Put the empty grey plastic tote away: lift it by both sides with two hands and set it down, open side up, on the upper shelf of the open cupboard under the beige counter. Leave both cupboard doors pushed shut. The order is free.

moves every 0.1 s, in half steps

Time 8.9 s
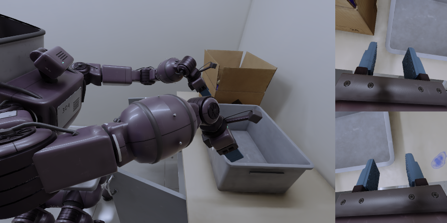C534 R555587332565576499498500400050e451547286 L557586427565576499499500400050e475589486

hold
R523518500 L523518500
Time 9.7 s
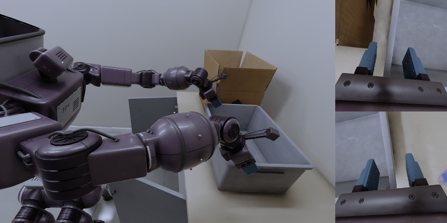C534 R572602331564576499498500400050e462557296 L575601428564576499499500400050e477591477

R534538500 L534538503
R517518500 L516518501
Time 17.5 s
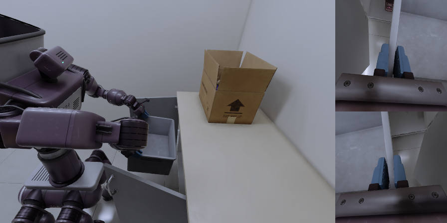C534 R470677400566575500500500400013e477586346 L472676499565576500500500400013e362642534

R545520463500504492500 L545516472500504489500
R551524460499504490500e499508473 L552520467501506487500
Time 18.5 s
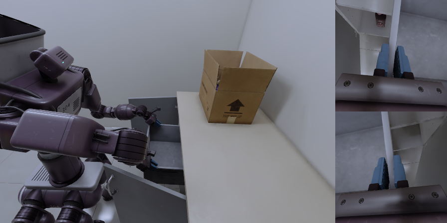C534 R493688389573568499498501400013e476589337 L497688487572569498499499400013e378669501

R572518490499504496500e499510504 L576514494
R588520497e499514510 L593516503501506490500
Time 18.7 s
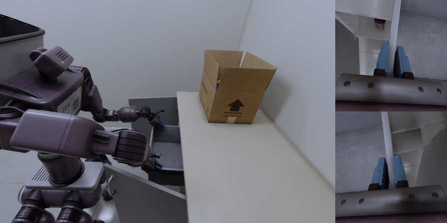C534 R501691389574567499497501400013e476590337 L505690487573569498498499400013e384672493

R589518501499506496500e499516513 L596516508
R589514501e499518516 L595510507
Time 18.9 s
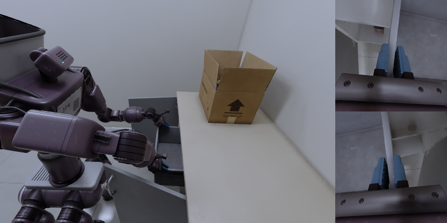C534 R510693389574567498496501400013e476592338 L515693488573568497497499400013e393671492

R593512497e499516516 L595508504
R591508494e497516514 L589506501
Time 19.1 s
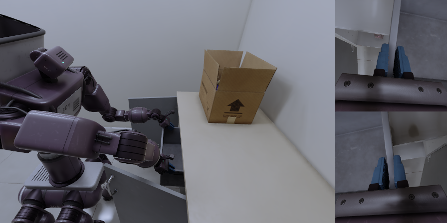C534 R519695390574567498496501400013e476593339 L525695488573568497497499400013e402670492

R585504491499502496500e497516514 L582500500
R572502490e497516514 L569498499
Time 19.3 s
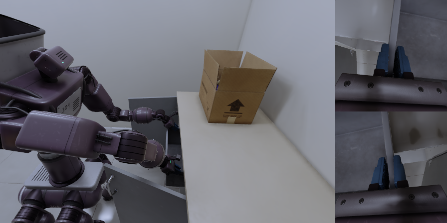C534 R528696389575567498497501400013e475595341 L533695488574568497497499400013e410667491

R561504490e499518513 L557500500
R540510491497502500500e497518511 L537506500503502497500
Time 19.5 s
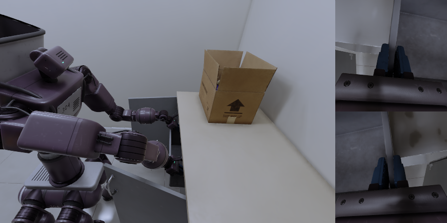C534 R533697389574567498497501400013e475597342 L538697487573568497498499400013e416666489

R520514491499502501500e497516508 L518510501504504499500
R506510492499502501500 L506506503504504499500
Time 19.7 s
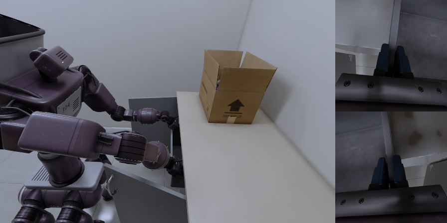C534 R534698389574567498497501400013e475598343 L539698487574568497497499400013e419665489

hold
R501504493
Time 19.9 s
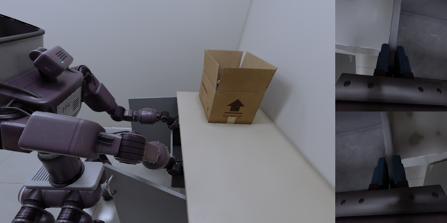C534 R534699389574567498497501400013e474599343 L540698487574567498498499400013e419665488

R501502493
hold
R501502493 L500500503
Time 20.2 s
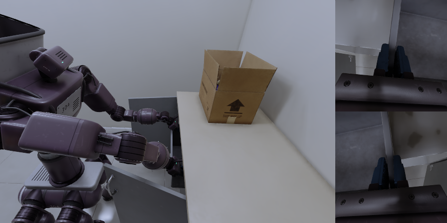C534 R534699389574567498497501400013e474599343 L540698487574567498498499400013e419665488

R504508493499502501527 L500506503503504503527
R504508493
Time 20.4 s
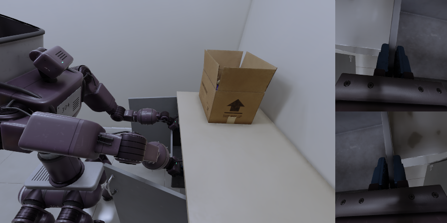C534 R534699389574567498496501400013e474599344 L540699487574567497497499400013e419665488

L497506503
R501508493
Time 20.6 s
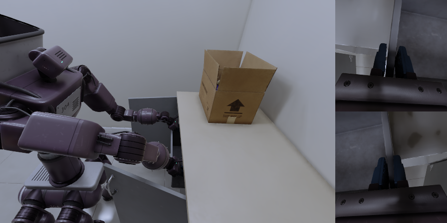C534 R535699389574567498496501400013e474599344 L540699487574567497497499400020e419664489

R501508493
hold
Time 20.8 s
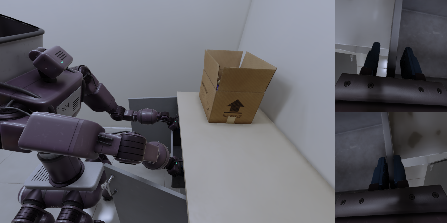C534 R535699389574567498497501400013e474599344 L539700488573568497496500400040e419664489

hold
L503498500
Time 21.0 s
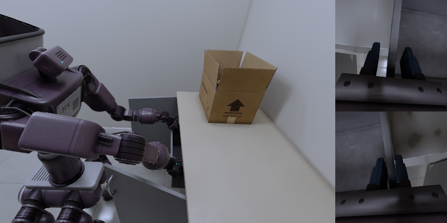C534 R535700389574567498496501400025e474600343 L539700488573568497496500400040e419665489

hold
hold
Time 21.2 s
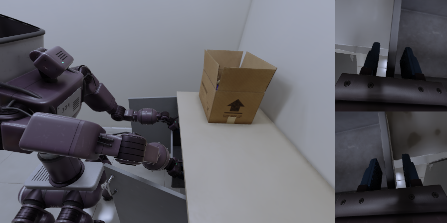C534 R535700388574568497496500400040e474600343 L539700487573568497496500400040e419665489

hold
R492492500 L490492499500502497500
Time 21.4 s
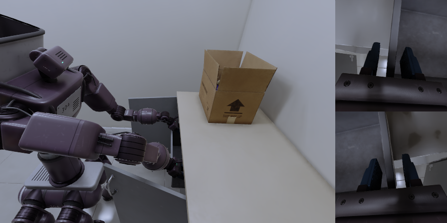C534 R535700388574568497496500400040e474600344 L539699488573568497496500400040e419664489

R480482500500500497500 L475480500499506496500
R465472501499500490500 L458470500499512490500
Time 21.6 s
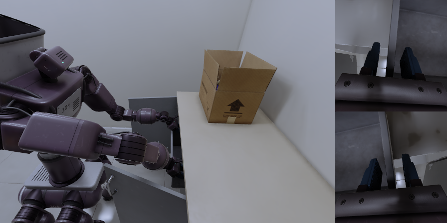C534 R533699388574567497496500400040e475598342 L537698487574567496494500400040e416665491

R452468503499500482500 L449464500499518484500
R441468506499500479500e504484493 L439470496497520480500
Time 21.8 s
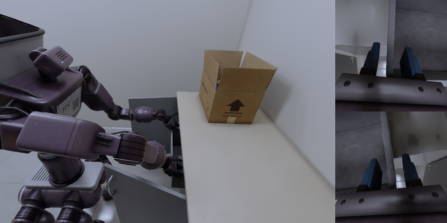C534 R528696388578563497496500400040e475597341 L532694487577563491488500401040e410666494

R434470510499500479500e506478514 L431472496496520479500
R424482517499500484500e503482531 L421482492496514484500
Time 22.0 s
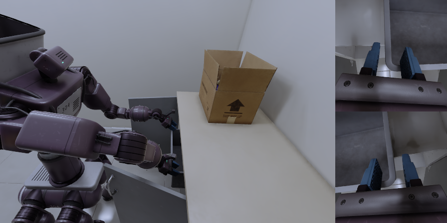C534 R521692389582557497496500400040e475595341 L525691487581557485481501402040e401667499

R417496524e500496531 L414494487497506492500
R422520530e496520530 L419516476
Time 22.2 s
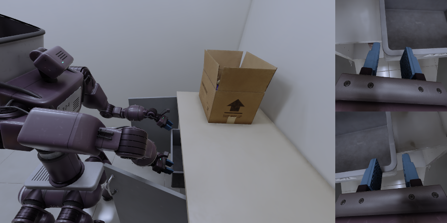C534 R513691391584554496496500400040e475594345 L517690486582554482479501402040e392668501

R436544538500500503500e489546534 L432542469500500503500
R463566542501500504500e483562540 L459564465
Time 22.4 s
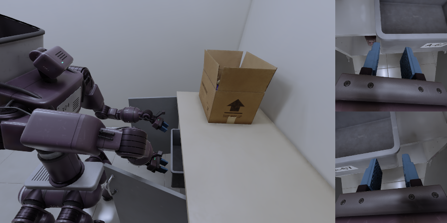C534 R506695395584555497496500400040e475598348 L509694483582555483479501402040e385670498

R489574542501500504500e477570542 L480576460500500503500
R513574535e477566537 L506574466501500504500
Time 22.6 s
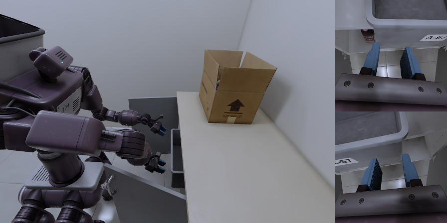C534 R504703399583556497496500400040e472605352 L507701479581555483479500402040e383671495

R535558527500500503500 L530560473
R548534514 L545534483
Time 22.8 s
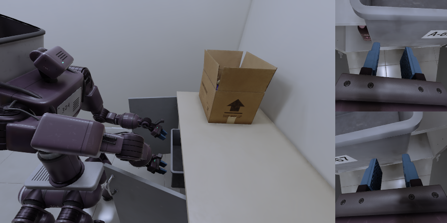C534 R508709402583556497496500400040e470611356 L509708476581557483479500402040e386672492

R548514506 L547514490
R548500500 L547500496
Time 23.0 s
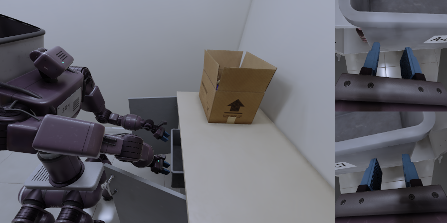C534 R513711403582556497496500400040e469613356 L514710475581557483479500402040e391672490

R547500499 L547500499
R555500496 L552500499
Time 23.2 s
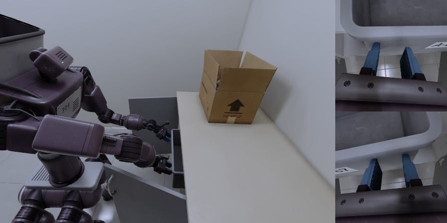C534 R516711403582557497496500400040e469613356 L518710475581557483479500402040e396671490

R565500494e496504510 L561500499
R571498494e494504514 L568498497
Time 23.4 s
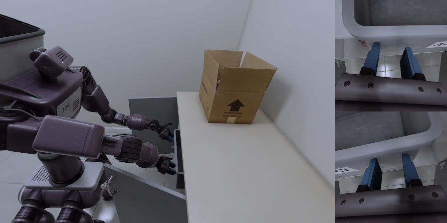C534 R523711403582557497496500400040e469614357 L525710475581557483479500402040e402670489

R572498496 L569498499
R571500494 L569500499
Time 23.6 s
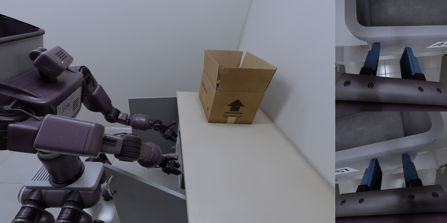C534 R530711403582557497496500400040e468615358 L532710474581557483479500402040e409668489

R572498496 L569500499
R569498496 L566500499
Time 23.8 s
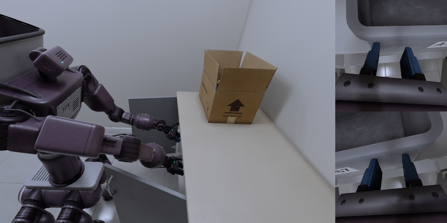C534 R538711402582557497496500400040e467617360 L539710474581557483479500402040e417666488

R568500494 L562500497
R557500497 L554500497501500501500
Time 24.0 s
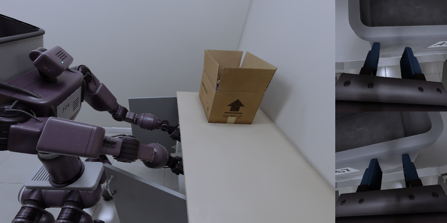C534 R545711402582556497496501400040e465621362 L545710474581556483479500402040e424663487

R544502496499502501500 L542500500
R513498499 L510496501
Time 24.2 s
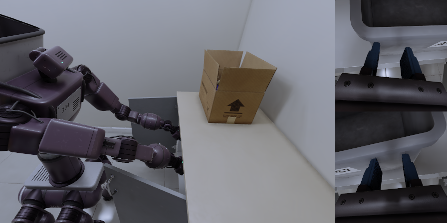C534 R549711402582557497496500400040e462625365 L550710474580557483479500402040e429660486

R476494499 L475494503
R443488497e541440465 L441490506
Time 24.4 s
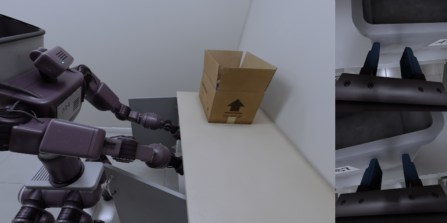C534 R548711402582557496496500400040e463623363 L548709474580557483479500402040e427661486

R422484499e540432463 L424482509
R412482497e531440466 L412484511
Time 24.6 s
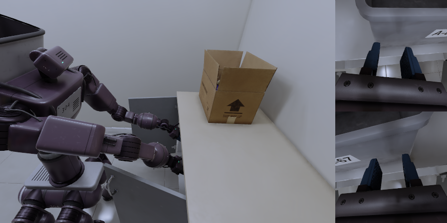C534 R540709401582557496496500400040e468616360 L540707475580557483479500402040e418665488

R407482497e523452469 L408484510
R414482496e517462475 L415484509
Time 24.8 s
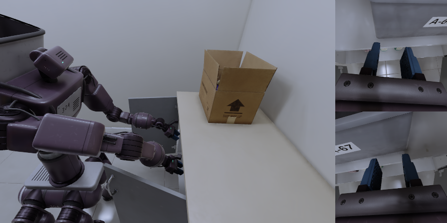C534 R531707401582557496496500400040e470610356 L531706476580557483479501402040e408668490

R422488499e511474483 L424488509
R448492499e507484490 L449492506
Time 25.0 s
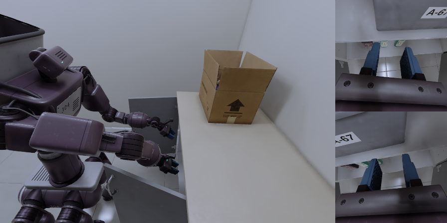C534 R523706400582557496496500400040e471608354 L523704477580557483479501402040e400670492

R475496500e504492496 L477494503
Re501496499
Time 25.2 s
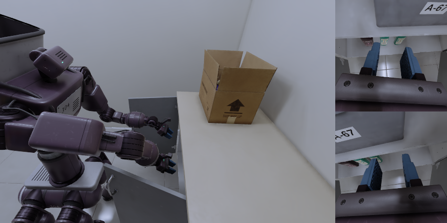C534 R520704400582557496496500400040e472606354 L520703477580557483479501402040e397670492

hold
hold
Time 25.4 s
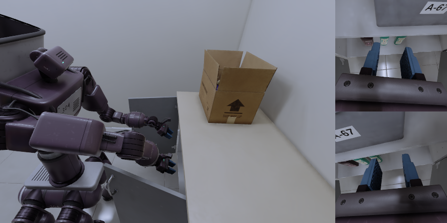C534 R520705400582557496496500400040e472607354 L520704477580557483479501402040e397671492

hold
R492476489504500504467 L483480514501500504467
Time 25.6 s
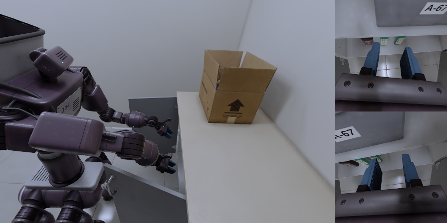C534 R520705400582557496496500400040e472607354 L520703477580557483479501402040e397670492

R480450477510502510500 L465456527501498510500
R473422465513502516500e523412441 L448430541506496514500
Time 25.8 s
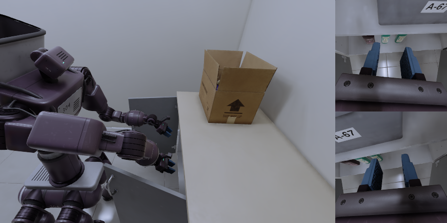C534 R518700398580560497495503400031e474601349 L517699480579560484479501402040e394670495

R466416460514504520500e518402434 L438424545506496517500
R467410459514504520500e513398428 L435420551507496518500
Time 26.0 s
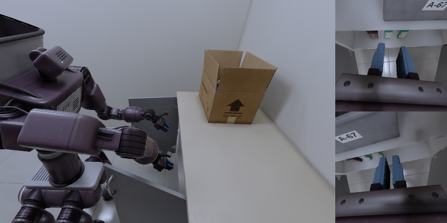C534 R515692394576565500493507400004e476591343 L511691484575564487481502402018e390669499

R466410458514504520500e504414408 L434420552506496520500
R466406455516504518500e491424395 L434416552506494520500
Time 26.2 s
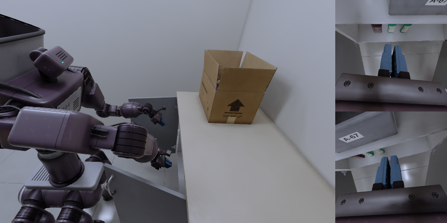C534 R511682390572570502491511401004e476582334 L504683490571570489482503402004e386667504

R466406455517504520500e483422398 L434416552507494521500
R466404458516504521500e477412412 L435416551509496520500
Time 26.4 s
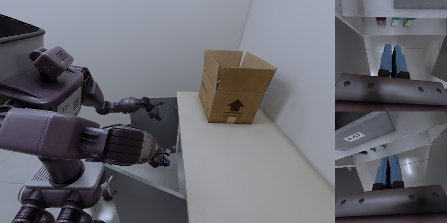C534 R507673385567574505489517402004e475575324 L497674495566574492484504401004e384664510

R465406459516504521500e470410422 L434418552506496520500
R463408458514504520500e462410422 L434418552506496520500
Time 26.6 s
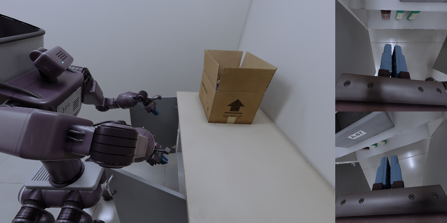C534 R505666382562578507487520403004e472565316 L492668499562578494485505401004e382661516

R462408451514504520500e452412421 L434414552506496520500
R458420441514504520500e443422415 L434420558507496521500
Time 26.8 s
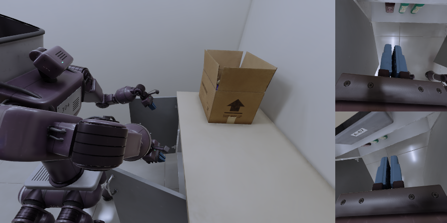C534 R500654376556582511483524405004e467556308 L483657505556583497486506401004e380656521

R453436431513504518500e435436410 L436428569507496521500
R448462417510502513500e428472397 L444446585506496517500
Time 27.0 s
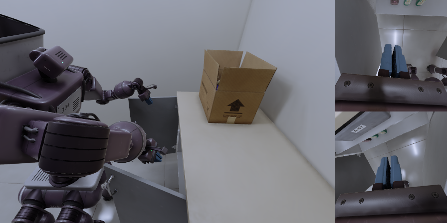C534 R496648371552584514481527406004e461550298 L478651509551586500487507401004e379651527

R446480407506502508500e421498387 L452464599504496513500
R445498402504502507500e414520386 L459484609503498508500
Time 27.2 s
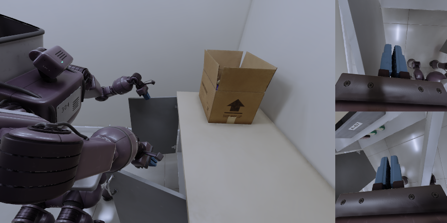C534 R489644360548586516479530407004e453549287 L471645521546589502488509401004e375647532

R448502402504502507500e404520393 L468494615503498508500
R446506404504502507500e397522403 L468502617501498507500
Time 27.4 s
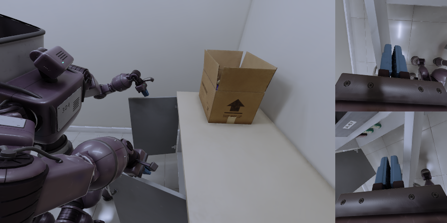C534 R484645350546587518477531408004e443551276 L468645533543590503488509401004e371644534

R449516410504502507500e400524417 L469508610503498506500
R463536432e433528445 L476528586503498506500
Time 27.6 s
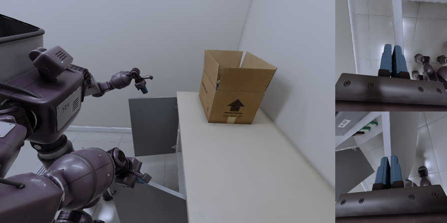C534 R479645341544588519476532408004e433554267 L464645544542591504488509401004e367641536

R479550456e475528477 L486544559
R493540482 L494536531
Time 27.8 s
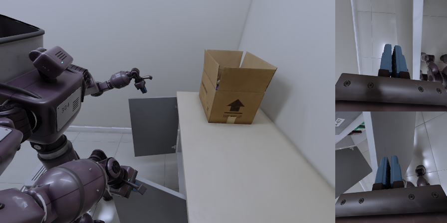C534 R476651336543588519476532408004e429557264 L462649551540592504489510401004e365641536

hold
L497500500
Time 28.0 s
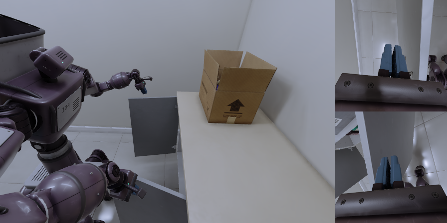C534 R476652335544588519476532408004e429558264 L462651552540592505489510401004e364641536

R500500500 L501502499
hold
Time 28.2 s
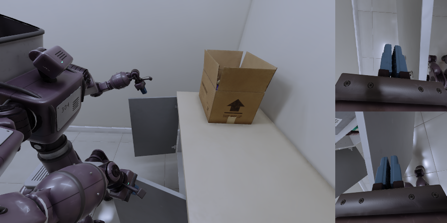C534 R476652336543588519476532408004e429558264 L462651552540592505489510401004e364641535

hold
R500522500 L499522499
